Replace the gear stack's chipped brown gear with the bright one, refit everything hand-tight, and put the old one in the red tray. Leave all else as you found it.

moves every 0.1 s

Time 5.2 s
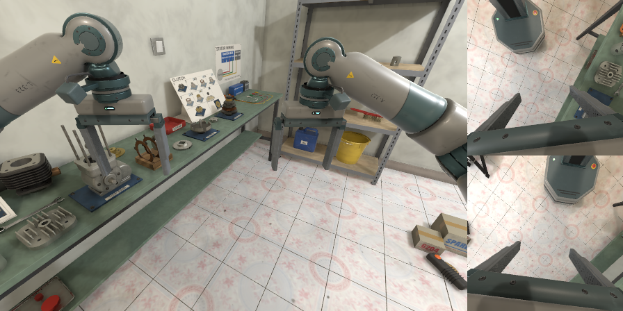C532 R546581362500600500400500498128e613550326 L445573346500600500400500498128e375543314 E499532

R500499499 L500499499
R500497499 L500497499
R500491499e499493501 L500492499e501494501
R500483499e499485501 L500484499e501485501
R500475499e499477501 L500475499e501477501
R500468498e498472501 L500468498e502472501
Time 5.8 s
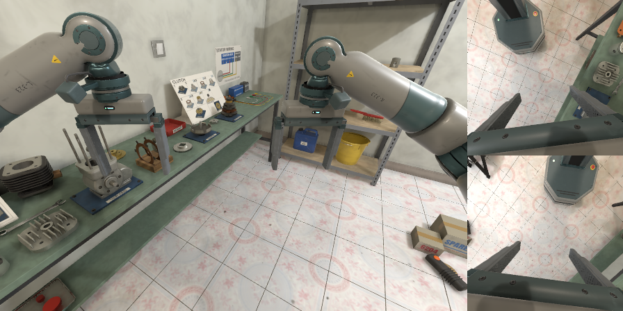C532 R546581362500600500400500498128e613550326 L444573346500600500400500498128e375543314 E499532

R500467498e498472501 L500467498e502472501
R500469499e498473501 L501469499e502473501
R500472499e498475501 L501472499e502475501
R500477499e499478501 L501476499e501478501
R500476499e499477501 L500475499e501478501
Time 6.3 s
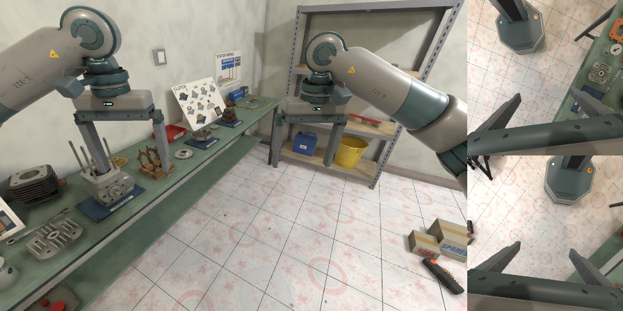C532 R546579362500600500400500498128e613549326 L445571346500600500400500498128e376542314 E499532

R500476499e499477501 L500475499e501478501
R500476499e499478501 L500477499e501478501
R500476499e499478501 L500476499e501478501
R500476499e499478501 L500476499e501478501
R500478499e500479501 L500477499e500479501
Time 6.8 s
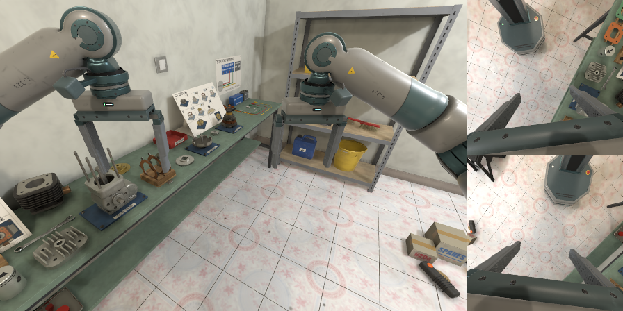C532 R545579362500600500400500498128e613549326 L444571346500600500400500498128e376542314 E499532

R500483499e500482500 L500483498e499482501
hold
hold
R501498499 L500499499
R501498499
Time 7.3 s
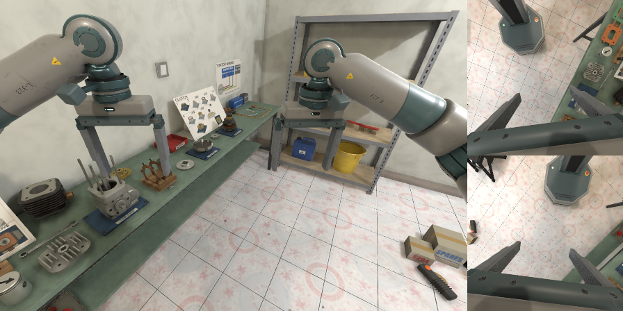C532 R545582362500600500400500498128e613550326 L444574345500600500400500498128e375543314 E499532

hold
hold
hold
B502498501
B504495503
L501499500 B507492505
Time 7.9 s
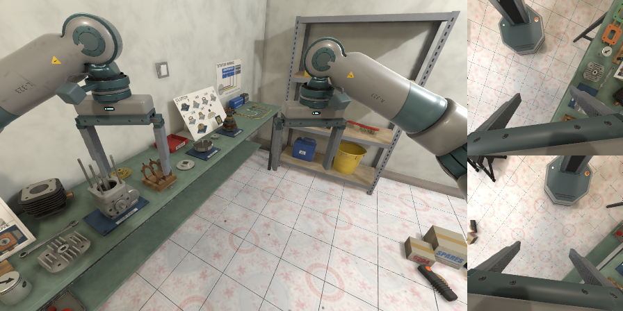C532 R546581362500600500400500498128e614550327 L445573346500600500400500498128e376543314 E499532

B510489507
B513486509
B515482511
B518480513
B520477515
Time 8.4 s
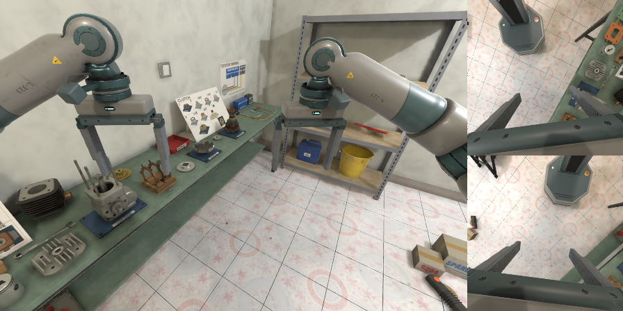C532 R546581362500600500400500498128e614550326 L445573346500600500400500498128e376543314 E499532

B523474516
B525471518
B528469520
B530467522
B533464523
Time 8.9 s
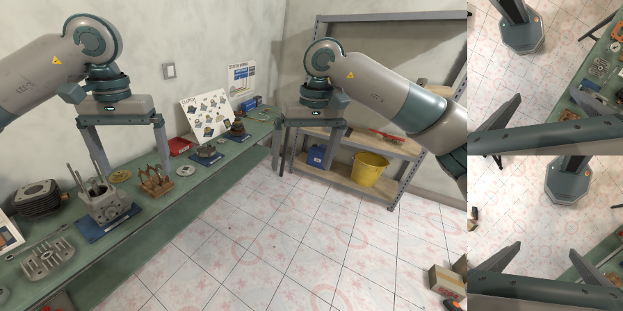C532 R546581362500600500400500498128e614550327 L444573346500600500400500498128e375543314 E499532

B535462524
B537459526
B538457528
B540455529
B542454530
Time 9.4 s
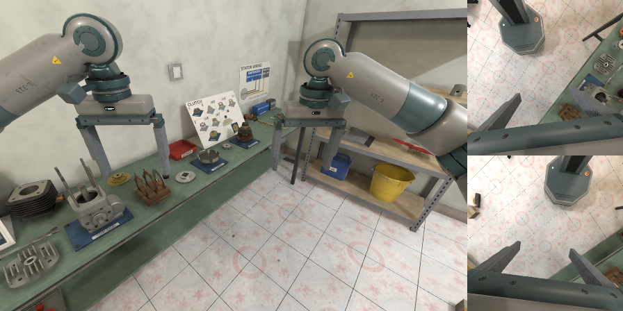C532 R546581362500600500400500498128e613550326 L444573346500600500400500498128e375543314 E499532

B544452531
B546450532
B547449533
B548448534
B549447534
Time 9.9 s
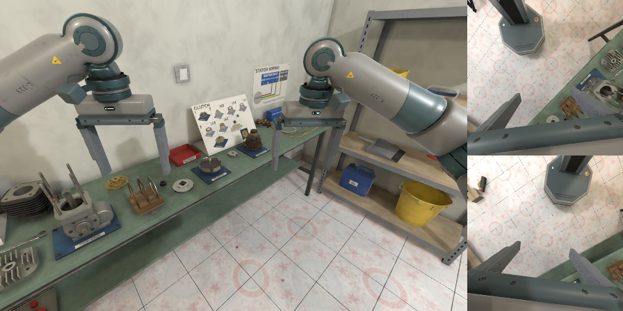C532 R546581362500600500400500498128e613550326 L444573346500600500400500498128e375543314 E499532

B550445535
B551445536
B551444537
B552444536
B552443537
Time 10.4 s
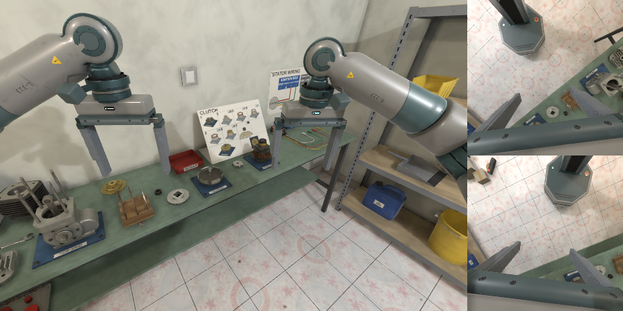C532 R546581362500600500400500498128e613550326 L444573346500600500400500498128e375543314 E499532

B553443537
B553443537
B553443537
B552443537
B551444536
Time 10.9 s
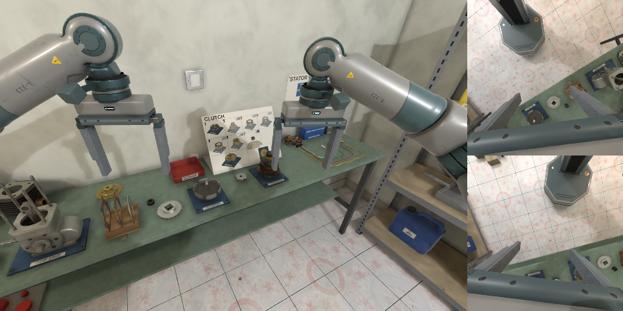C532 R546581362500600500400500498128e613550326 L444573346500600500400500498128e375543314 E499532

B551445535
B550446535
B549446535
B548447534
B547449534
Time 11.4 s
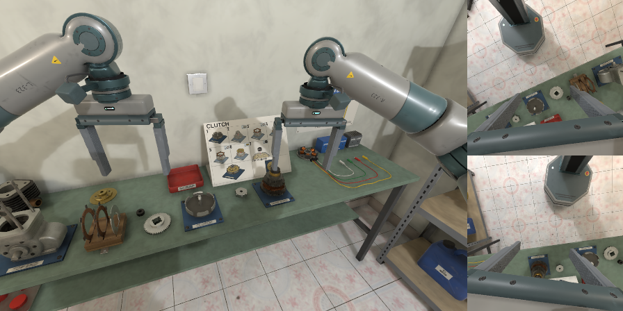C532 R546581362500600500400500498128e613550326 L444573346500600500400500498128e375543314 E499532

B546450533
B545451531
B543453530
B541455529
B539457528
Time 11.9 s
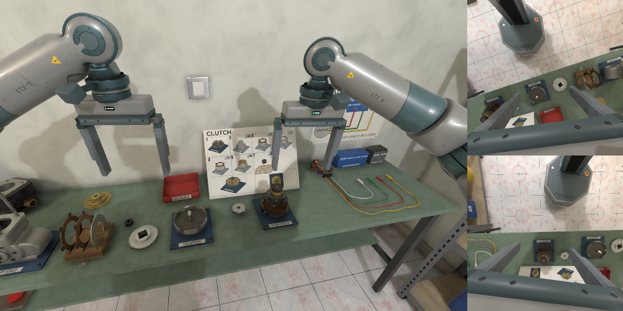C532 R546581362500600500400500498128e613550326 L444573345500600500400500498128e375543314 E499532

B537459526
B535461525
B533463524
B531466522
B528469520
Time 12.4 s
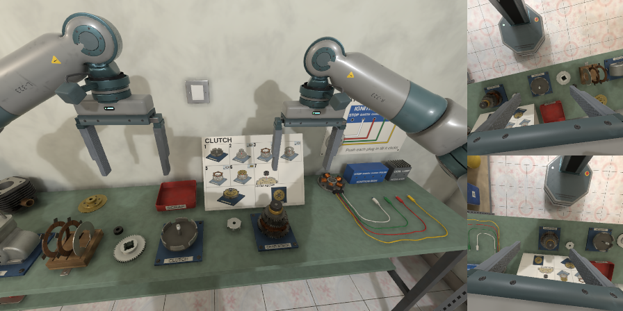C532 R546581362500600500400500498128e613550326 L444573345500600500400500498128e375543314 E499532

B526471519
B524473517
B521476515
B518479513
B516482511
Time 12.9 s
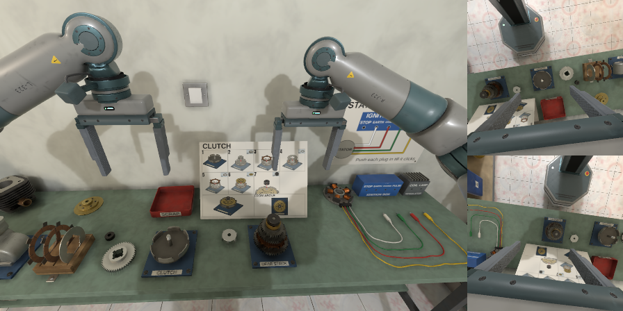C532 R546581361500600500400500498128e613550326 L444573345500600500400500498128e375543313 E499532

B513485510
B510489508
B508492506
B505494503
hold
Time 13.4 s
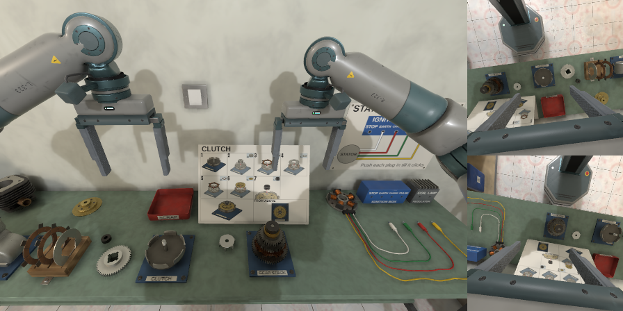C532 R546581361500600500400500498128e614550326 L444573345500600500400500498128e375543314 E499532

hold
hold
hold
hold
hold
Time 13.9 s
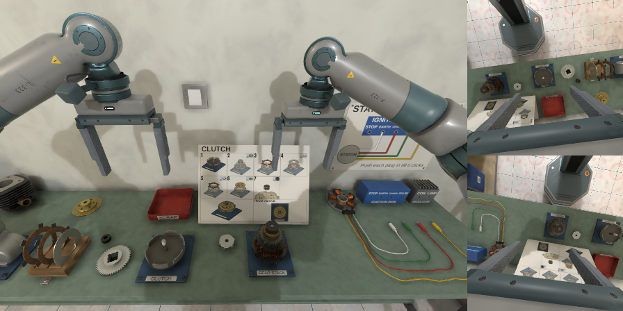C532 R546581362500600500400500498128e614550326 L444573346500600500400500498128e376543314 E499532

hold
hold
E500501
E501514
E503538
E504562
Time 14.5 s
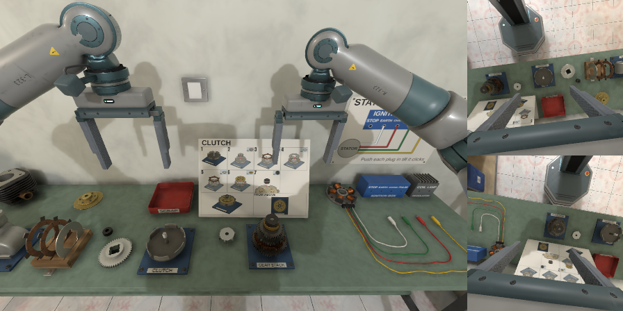C535 R546580362500600500400500498128e614549326 L445572346500600500400500498128e376542315 E499534

E505571
E504557
hold
hold
hold
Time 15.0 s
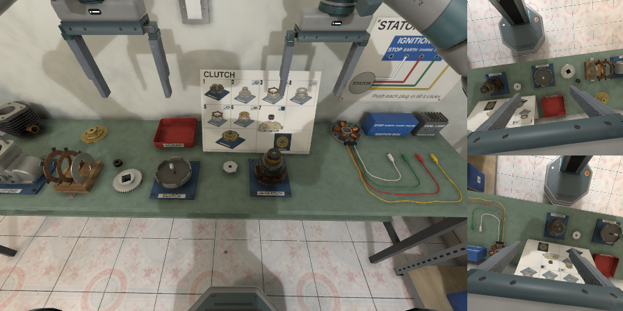C550 R549575363500600500400500500128e616543326 L447567349500600500400500500128e377537319 E500550

hold
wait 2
R501500499500500500482 L501500499500500500460
R505502497e506497496 L506502499500502500460
R512506494e515491489 L513505499500505500460e506496504
R525512489e530485478 L526510500500509500462e513489507
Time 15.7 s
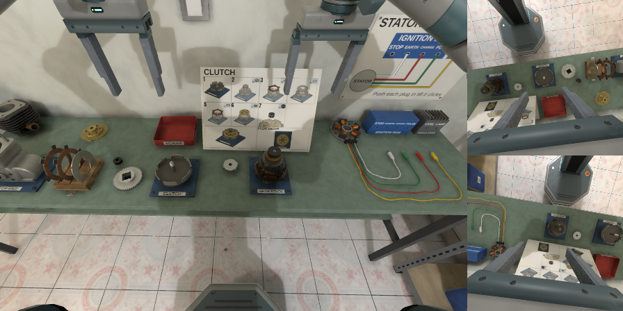C550 R550575362500600500400500500110e618542324 L449568349500600500400500502088e379537320 E500550

R538518485e541482467 L539515500501514500500e520481510
R549523481e549484458 L551520500501518500500e528476513
R556527478500501501500e550496456 L558523501500520500500e536474515
R558530477e548510455 L561525501500521500500e544484521
R558531477500501500500 L562526502500522499500e547497524
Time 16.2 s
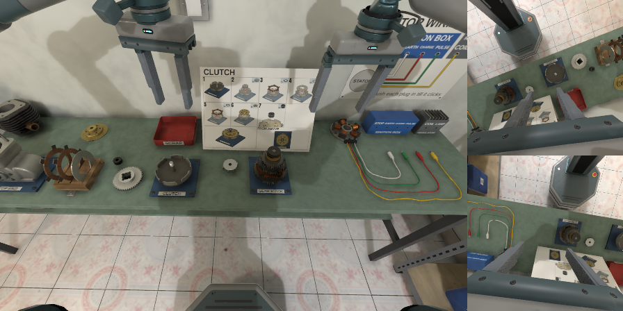C550 R569585355500600500400500501110e637538308 L469576350499600500404499526060e390527325 E500550

R558530477 L562527502500523499500
R557529477 L562527502500522499500
R554527478 L562526501501522499500
R549525480500501500500 L562526501501522499500
R538519484 L561526501501523499500
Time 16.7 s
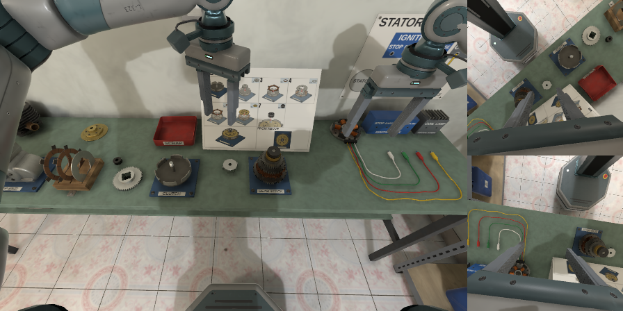C550 R593598346500600500400500501110e653547288 L495588351499600499417500556060e413532336 E500550

R526513488 L561527501501522499500
R513506493 L560527501500522499500e558517512
L560527501500522499500e559517509
L557530502501521499500e556518506
L552534501501519499500
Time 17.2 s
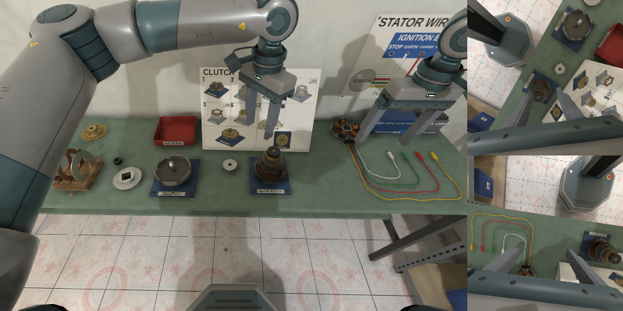C550 R600602344500600500400500502110e656549282 L521599352499600499440500580060e437539341 E500550

L540540501501514499500
L526543500501510499500
L513535500
L505524499
L501513499
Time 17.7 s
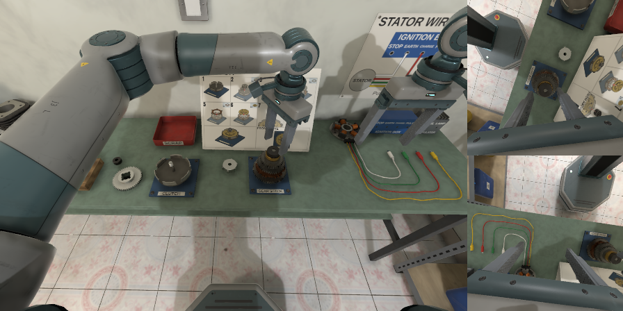C550 R599601344500600500400500502110e656549282 L532615353500600500452500587060e448548341 E500550

R499499499 L500507499
L499503499500500500500
hold
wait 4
R498498498 L498498498
R498497498
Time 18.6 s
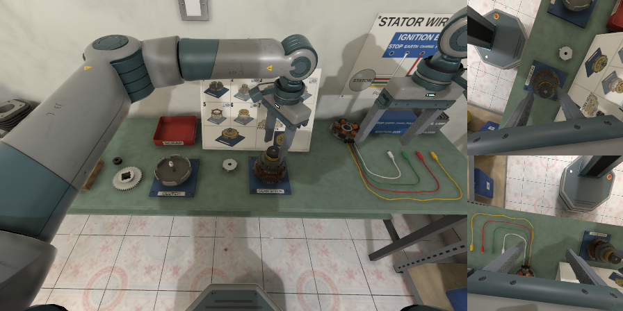C550 R599602344500600500400500502110e656549282 L532617353500600500452500588060e448549342 E500550

hold
hold
hold
L499504499
L499509499
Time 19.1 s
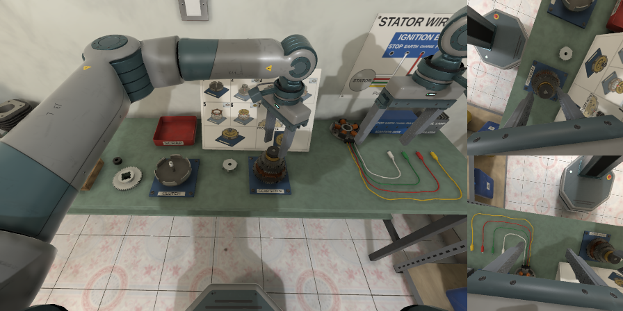C550 R599601344500600500400500502110e656549282 L532617352500600500452500588060e447549342 E500550

L498513499
L498513500
L498509500
hold
hold
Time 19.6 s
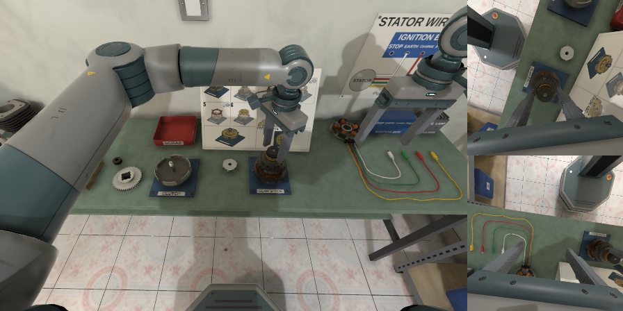C550 R599601344500600500400500502110e656549282 L532622353500600500452500588060e447552342 E500550

hold
L500499499500500500460
L499499499500500500460
L499499499500500500460
L499499499500500500490
L499499499500499500490
L499498499500492500490
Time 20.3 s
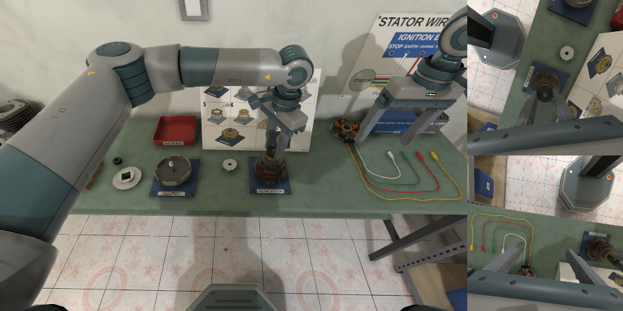C550 R599601344500600500400500502110e656549282 L532622353500600500452500587038e447552342 E500550

L499498499500482500500
L499497499500463500500
L499497499500447500500
L499497499501436500500
L499497499501432500500
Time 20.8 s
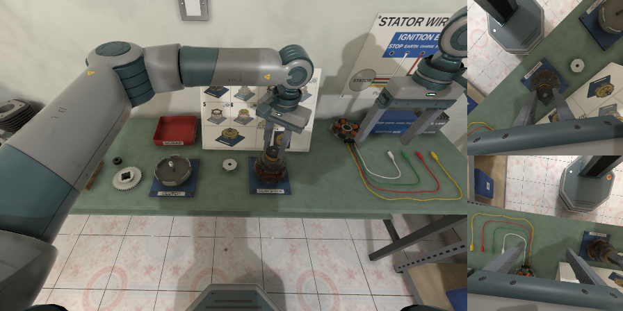C550 R599601343500600500400500502110e656549282 L532622352500600500414500550038e447552342 E500550

L499497499501431500500
L499498499500431500500
L499498499500430500500
L499498499500430500500
L498498499500430500500
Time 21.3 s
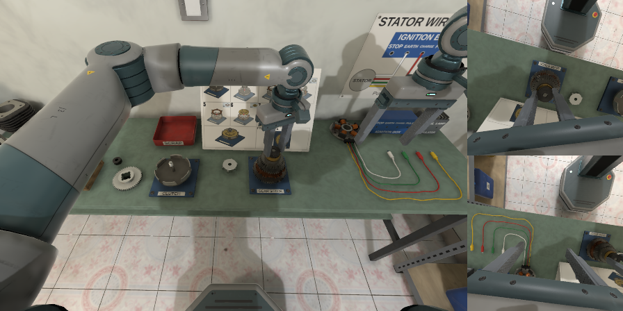C550 R599601343500600500400500502110e656549282 L532622352500600500412500453038e447552342 E500550

L498498499500431500500
L498498499500431500500
L498498499500431500500
L498498499500430500500
L498498499500430500500
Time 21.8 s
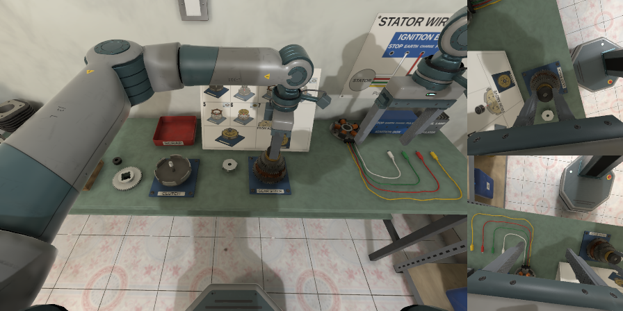C550 R599601343500600500400500502110e656549282 L532621353500600500492500400038e447551342 E500550

L498498498500430500500e503496500
L498498498500430500500
L498498498500431500500
L498498498500431500500
L498498498500431500500
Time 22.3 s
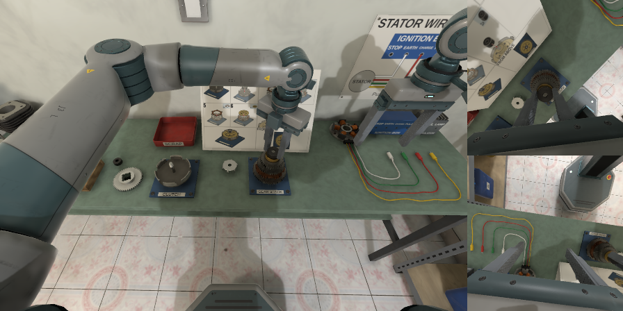C550 R599602343500600500400500502110e656549282 L532622353500600500580500441038e447551341 E500550

L498498498500430500500
L498498498500430500500
L498498497500430500500
L499499497500431500500e502495499
Re499500501 L499499497500431500500
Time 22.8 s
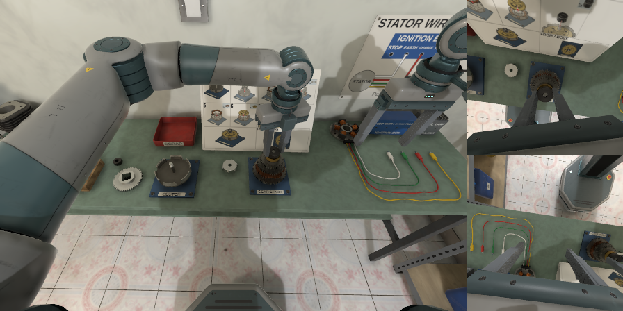C550 R599602343500600500400500502110e656549282 L532622353500600500593500537038e447549341 E500550

L499499497500431500500
L499499498500433500500
L499499498500445500500
L499499498500460500500
L499499498500477500500
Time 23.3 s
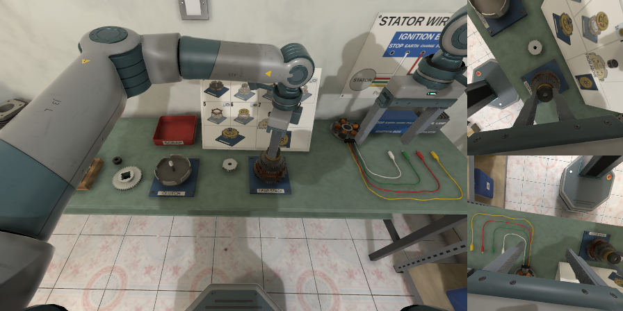C550 R599601343500600500400500502110e656547282 L532621353500600500531500595038e448546341 E500550

hold
hold
hold
hold
L499499498500500500514
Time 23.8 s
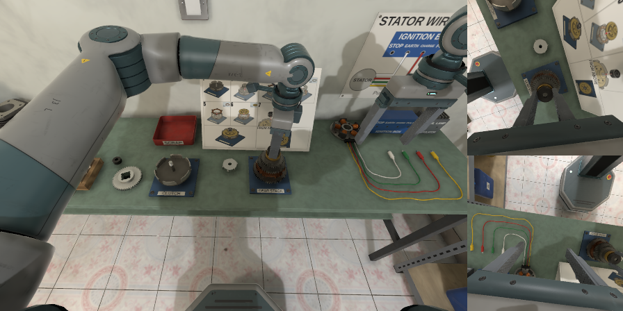C550 R599601343500600500400500502110e656547282 L532621353500600500522500598038e448546341 E500550

L499499498500500500513
hold
hold
L499499500500501499500
L499499499500508499500
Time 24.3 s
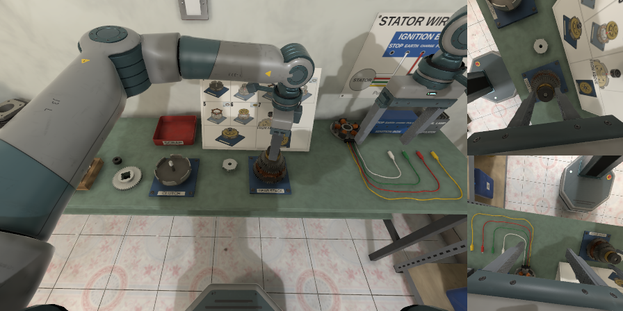C550 R599601344500600500400500502110e656547282 L532621353500600500523500597051e448546341 E500550

L499499499500519500500
L499499499500537500500
L499499499500554500500
L500499499500565500500
L499499499500570500500
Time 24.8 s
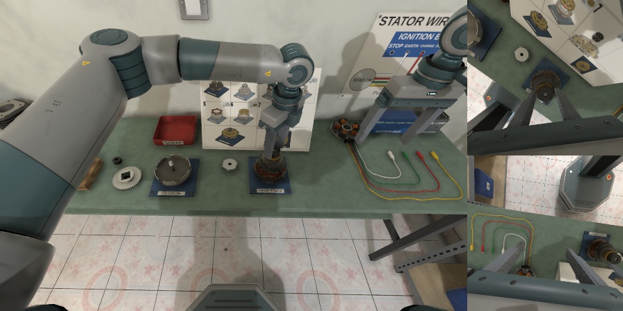C550 R599601344500600500400500502110e656547282 L532621353500600500577500564051e447547341 E500550

L499499499500571500500
L499499499500572500500
L499499499500572499500
L499499499500572499500
L499499499500572499500
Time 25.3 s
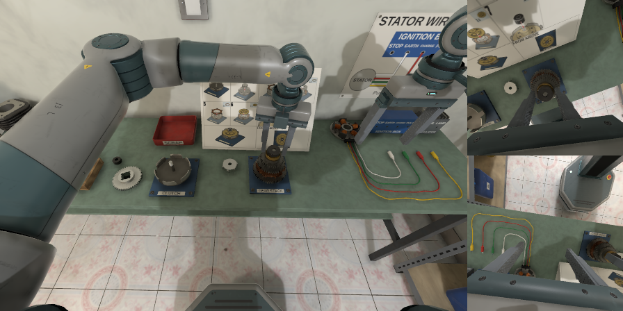C550 R599601344500600500400500502110e656547282 L532621352500600500594500465051e447549342 E500550

L499499499500571500500
L499499499501571500500
L499499499500571500500
L499499499500572500500
L499499499500572500500
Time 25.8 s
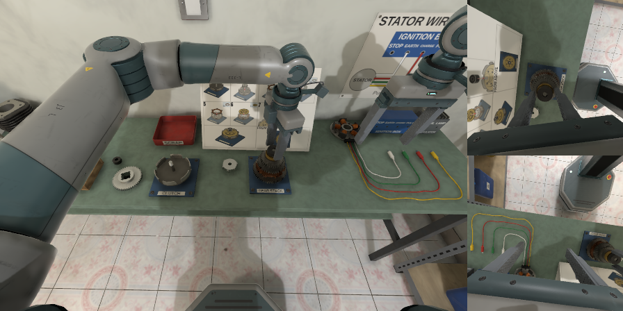C550 R599601344500600500400500502110e656547282 L532621353500600500517500402051e447550342 E500550

L499499499500572500500
L499499499500572500500
L499499499500572500500
L499499499500572500500
L499499499500571500500
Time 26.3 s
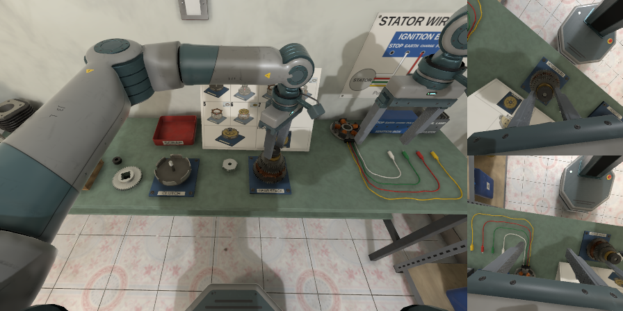C550 R599601344500600500400500502110e656547282 L532621353500600500423500436051e447551342 E500550

L499499499500571500500
L499499499500571500500
L499499499500572500500
L499499499500572500500
L499499499500572500500
